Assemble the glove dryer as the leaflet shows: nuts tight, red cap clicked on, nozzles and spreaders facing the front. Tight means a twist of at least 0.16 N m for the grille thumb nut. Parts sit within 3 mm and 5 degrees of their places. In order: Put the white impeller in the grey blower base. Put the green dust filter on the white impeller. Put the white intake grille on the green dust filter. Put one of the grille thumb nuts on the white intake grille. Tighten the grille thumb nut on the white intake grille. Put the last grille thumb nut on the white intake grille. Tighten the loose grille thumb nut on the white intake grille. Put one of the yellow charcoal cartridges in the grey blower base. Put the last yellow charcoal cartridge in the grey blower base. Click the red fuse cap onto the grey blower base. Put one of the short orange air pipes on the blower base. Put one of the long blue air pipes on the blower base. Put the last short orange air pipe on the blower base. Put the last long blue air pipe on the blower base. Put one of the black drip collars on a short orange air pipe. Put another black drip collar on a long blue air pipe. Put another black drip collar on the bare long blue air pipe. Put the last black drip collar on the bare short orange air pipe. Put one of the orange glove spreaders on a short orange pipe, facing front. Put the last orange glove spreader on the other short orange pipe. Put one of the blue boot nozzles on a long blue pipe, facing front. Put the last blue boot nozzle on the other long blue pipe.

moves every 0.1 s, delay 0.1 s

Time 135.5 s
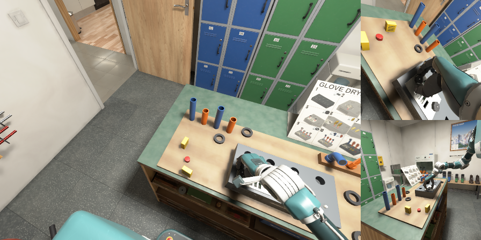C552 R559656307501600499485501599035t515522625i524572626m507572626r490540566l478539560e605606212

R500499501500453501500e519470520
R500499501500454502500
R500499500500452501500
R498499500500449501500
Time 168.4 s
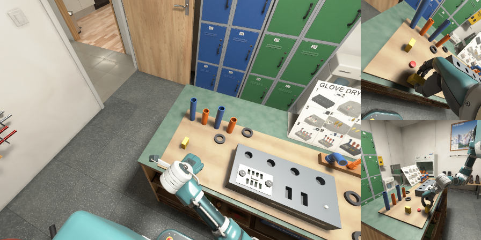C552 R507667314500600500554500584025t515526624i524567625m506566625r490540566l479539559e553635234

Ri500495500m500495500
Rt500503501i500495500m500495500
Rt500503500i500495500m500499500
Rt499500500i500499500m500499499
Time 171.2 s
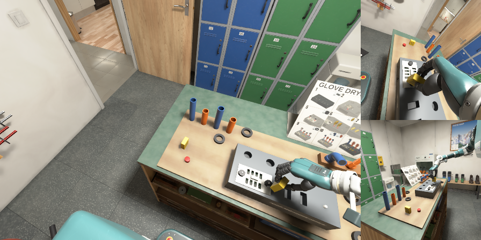C552 R588639292481598502435486575014t515530624i524560626m507560626r490542556l478541551e618574196

R554501484503473503500
R548514486502476503500
R532523490501483502500
R513524494500491501500
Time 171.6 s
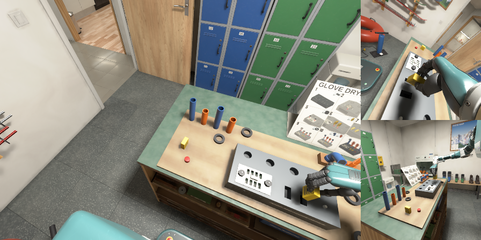C552 R610640287476597501414478547014t515530624i524560626m507560626r490542556l478541551e618581203

R501518497
R497509498
R498503499
hold
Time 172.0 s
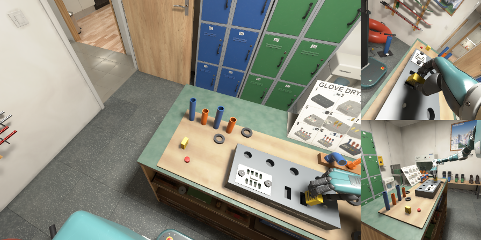C552 R614647285474597499411477540014t515530624i524560626m507560626r490542556l478541551e616586208

R499501500
hold
hold
hold
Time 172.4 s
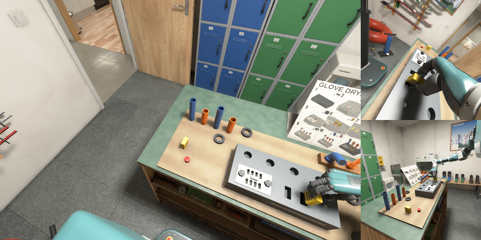C552 R614648285475597499411477540014t515530624i524560626m507560626r490542556l478541551e616586208

hold
Rt503519494m498488495r500501500
R498500499
R497503500501500499500
R497505500502499499500
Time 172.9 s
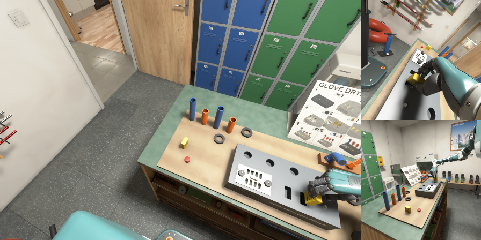C552 R614648285475597499411478540014t516530624i524560626m506559626r490543556l478541551e616586208

R496505500502499499500
R497504500502500499500
R497503500
hold
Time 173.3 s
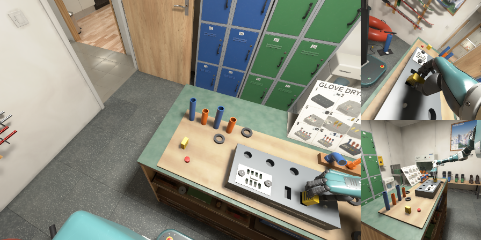C552 R614650285476597501410478539014t517530624i524560626m506559626r490543556l478541551e616587208

R498502499
R499503500t501520493m500490495
R501503500
R502501501500500499500
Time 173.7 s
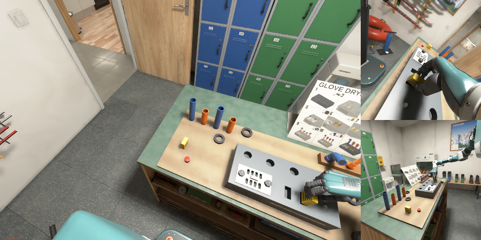C552 R614651286476597501410478538014t516530624i524560626m506559626r490543556l478541551e616588208

R500501500500500497500
R496503500500500495500
R494504499500500492500
R493504499500500490500
